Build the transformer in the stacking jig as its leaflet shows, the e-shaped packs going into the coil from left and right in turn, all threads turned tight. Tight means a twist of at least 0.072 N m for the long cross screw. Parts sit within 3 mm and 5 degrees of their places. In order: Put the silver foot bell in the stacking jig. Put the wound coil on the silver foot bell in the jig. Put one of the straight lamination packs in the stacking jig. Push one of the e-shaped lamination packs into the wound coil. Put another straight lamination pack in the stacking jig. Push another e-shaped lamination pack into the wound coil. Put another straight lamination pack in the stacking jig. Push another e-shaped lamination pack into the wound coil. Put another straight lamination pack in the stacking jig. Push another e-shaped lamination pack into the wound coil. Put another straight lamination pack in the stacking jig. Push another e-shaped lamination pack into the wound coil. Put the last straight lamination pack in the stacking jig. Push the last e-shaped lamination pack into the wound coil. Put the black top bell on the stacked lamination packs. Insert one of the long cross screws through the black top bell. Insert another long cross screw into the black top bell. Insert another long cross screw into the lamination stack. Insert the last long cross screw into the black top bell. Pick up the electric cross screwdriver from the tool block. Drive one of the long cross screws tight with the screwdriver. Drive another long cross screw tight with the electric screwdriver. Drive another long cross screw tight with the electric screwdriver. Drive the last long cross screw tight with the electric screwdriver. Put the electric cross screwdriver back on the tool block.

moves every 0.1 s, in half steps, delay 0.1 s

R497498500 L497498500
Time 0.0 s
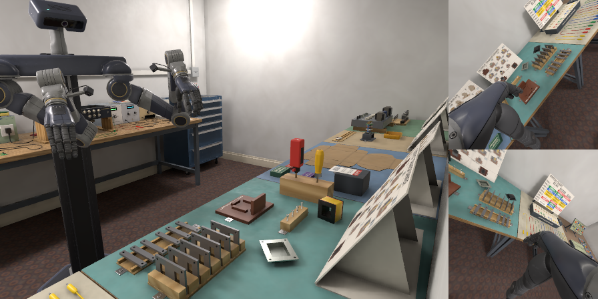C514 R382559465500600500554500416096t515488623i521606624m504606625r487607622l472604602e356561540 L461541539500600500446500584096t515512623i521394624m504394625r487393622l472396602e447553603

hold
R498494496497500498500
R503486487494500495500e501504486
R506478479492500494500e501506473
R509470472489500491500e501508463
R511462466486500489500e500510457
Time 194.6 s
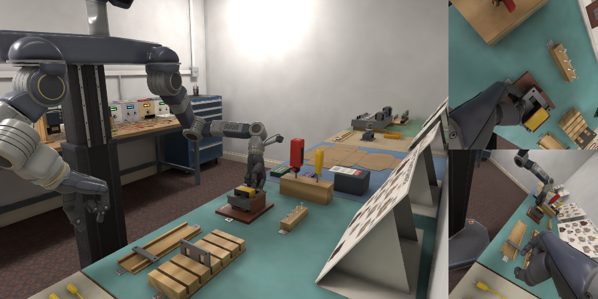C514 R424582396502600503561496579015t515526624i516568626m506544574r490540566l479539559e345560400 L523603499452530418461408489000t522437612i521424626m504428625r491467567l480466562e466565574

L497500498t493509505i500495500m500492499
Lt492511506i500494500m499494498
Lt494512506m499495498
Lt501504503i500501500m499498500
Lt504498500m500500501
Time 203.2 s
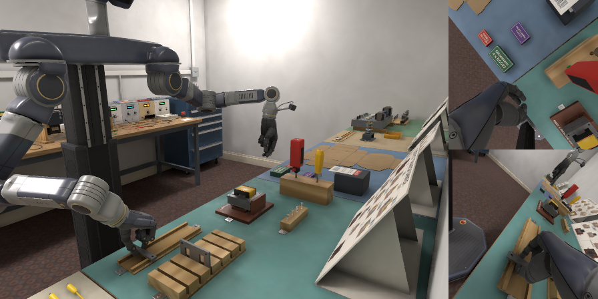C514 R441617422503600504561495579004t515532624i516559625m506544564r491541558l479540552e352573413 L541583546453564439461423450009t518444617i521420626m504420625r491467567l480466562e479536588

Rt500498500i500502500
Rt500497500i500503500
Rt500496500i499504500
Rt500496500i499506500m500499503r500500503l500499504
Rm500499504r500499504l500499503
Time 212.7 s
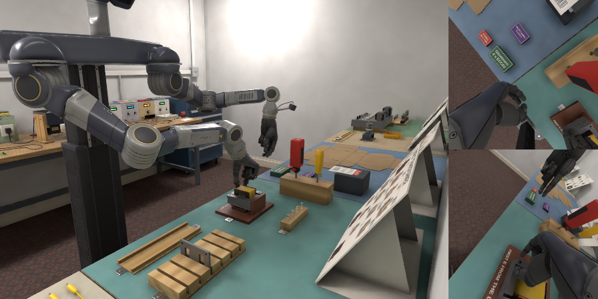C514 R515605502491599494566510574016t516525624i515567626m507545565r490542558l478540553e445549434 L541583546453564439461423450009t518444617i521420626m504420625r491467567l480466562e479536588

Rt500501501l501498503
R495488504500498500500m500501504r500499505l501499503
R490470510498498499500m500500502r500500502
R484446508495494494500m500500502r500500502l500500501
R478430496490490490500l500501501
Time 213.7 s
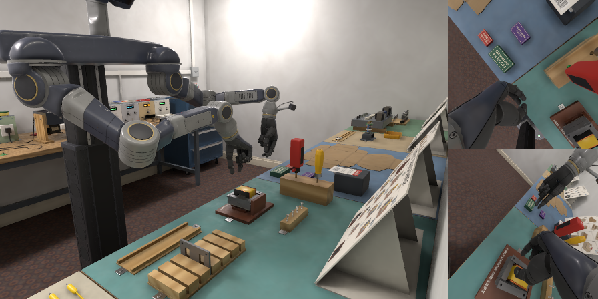C514 R509588499499599488562511578015t515526625i515568626m506543574r490540566l478539559e445546426 L541582546453564439461423450009t518444617i521420626m504420625r491467567l480466562e479536588

hold
hold
R497498498t501518498i504509500m499497503r501495498l502497500
Rt502524494m499502508
Rt503524493i505510500m499503508r500495499l502497500
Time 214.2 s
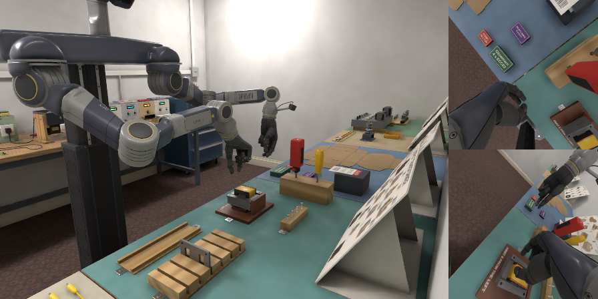C514 R509588499499599487561511578007t516535624i517573626m506542576r490537566l479538559e445545425 L541583547453564439461423450009t518444617i521420626m504420625r491467567l480466562e479536588

Rt503516494i503511500m500503508r500497502l501498502
Ri501510500m500504508
R497498500t500504499m500505508l501498503
Rm500505508r500499500l501499502
Rm500506508
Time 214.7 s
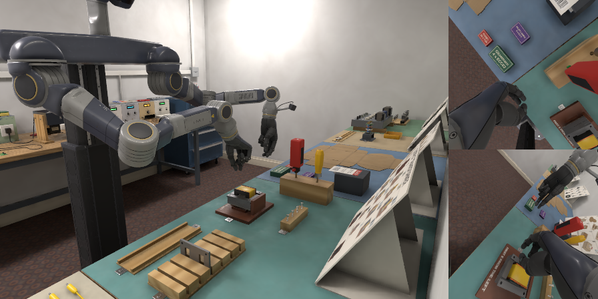C514 R509588499498599487561511578000t519556617i521586626m505548589r491533567l480534561e445545426 L541583547453564439461423450009t518444617i521420626m504420625r491467567l480466562e479536588

Rm499506507
Rm499507507
Rm500508507
Rm500508506
R495498496m500509506
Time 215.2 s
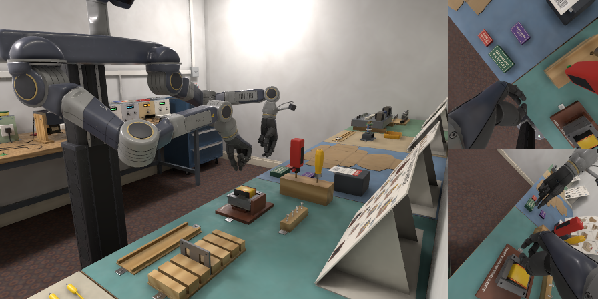C514 R509588499498599487561511578001t518556617i521587626m504558601r491533568l480534562e445545426 L541583547453564439461423450009t518444617i521420626m504420625r491467567l480466562e479536588

R490498477504500498500m500509506
R481500452508500496500m500507505
R472500425512500494500m500505504
R465498405515500491500m500503504
R461498397516498489500m500503504e418544423
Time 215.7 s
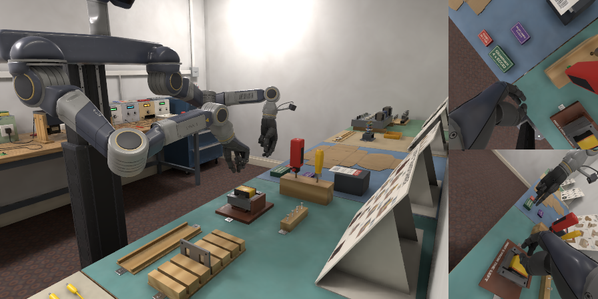C514 R506588489501600493561505579008t518556617i521587626m505570610r491533568l480534562e438551416 L541583547453564439461423450009t518444617i521420626m504420625r491467567l480466562e479536588

R460500395515498491500m500503503e412540431
R461500394515500491500m500503503e406540448
R461500394516500492500m500503503e404538461
R461500394516500492500m500503503
R462500392515498491500m500503503
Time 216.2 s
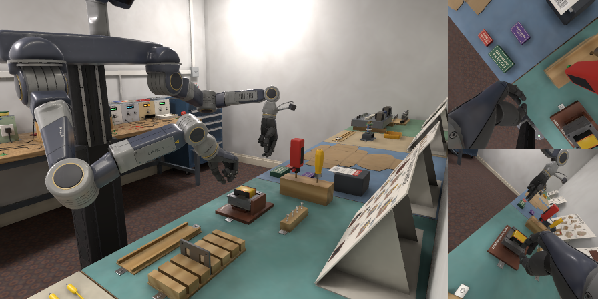C514 R497588461511599508561487578010t518556617i521587626m505575616r491533568l480534562e413563399 L541583547453564439461423450009t518444617i521420626m504420625r491467567l480466562e479536588

R463500391515498491500m500503503
R462500392516500492500m500503503
R461500394516500492500m500503503
R461502394515498491500m500503503e451504495
R462506392515498491500m500503503e461498492
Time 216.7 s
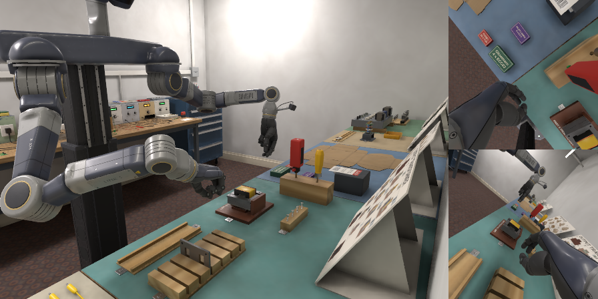C514 R487588433520595523559470575013t518556617i521587626m504581621r491533568l480534562e391570398 L541583547453564439461423450009t518444617i521420626m504420625r491467567l480466562e479536588

R464512393513500493500m500504502e472498494
R467530409509500495500m500504502e482498496
R474548426505500496500e491498495
R480548451
R488534470500500500500
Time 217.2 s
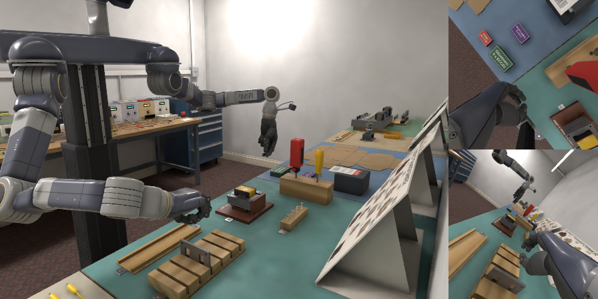C514 R478595406526591533556458571016t518556617i521587626m504587625r491533568l480534562e384570397 L541583546453564439461423450009t518444617i521420626m504420625r491467567l480466562e479536588

R493518487
R496508495
hold
hold
hold
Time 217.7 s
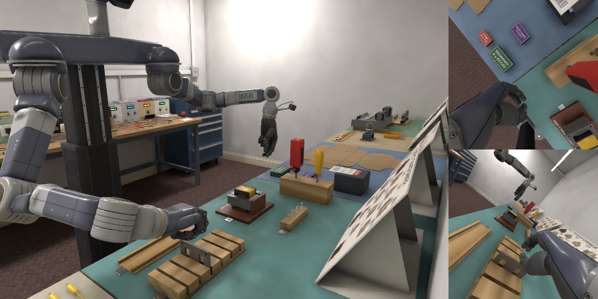C514 R477599403526591533556458572016t518556617i521587626m504587625r491533568l480534562e384570397 L541583547453564439461423450009t518444617i521420626m504420625r491467567l480466562e479536588

R497514500
R496530502
R496538502
R497538500
R497534500
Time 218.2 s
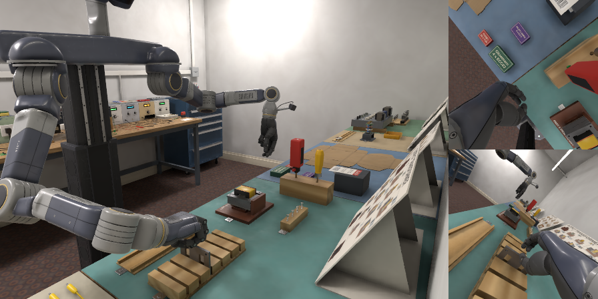C514 R477607403526591533556458572016t518556617i521587626m504587625r491533568l480534562e384571399 L541583547453564439461423450009t518444617i521420626m504420625r491467567l480466562e479536588

R496528502
R497514500
R497504500
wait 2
Rt502507495i501493499m500492500
Ri501489500m500490500
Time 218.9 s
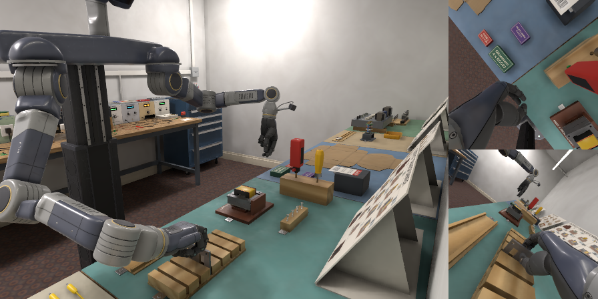C514 R477611403526591533556458572015t518556617i521587626m504586625r491533568l480534562e385572400 L541583547453564439461423450009t518444617i521420626m504420625r491467567l480466562e479536588

Rt503510493i501490501m500490500
Rt503511491i500492501m500492500
Rt503511490i500491500
R499498502t502511490i499489499m499494500
Rt502512491m499492499
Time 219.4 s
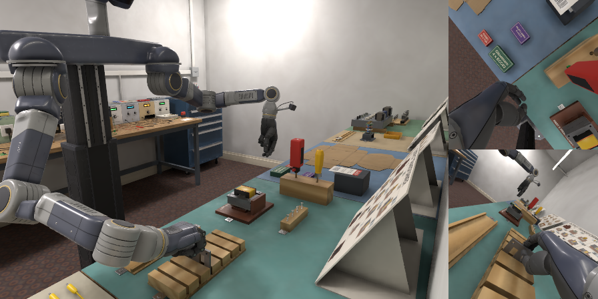C514 R477611403526591533556458572000t521562613i522576626m504575626r491533568l480534562e385572400 L541583546453564439461423450009t518444617i521420626m504420625r491467567l480466562e479536588

Rt502513491m499490498
Rt502514491m500490497
Ri500491499m501490496
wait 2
R499476502
R499452502e495490486
R500434500501500498500
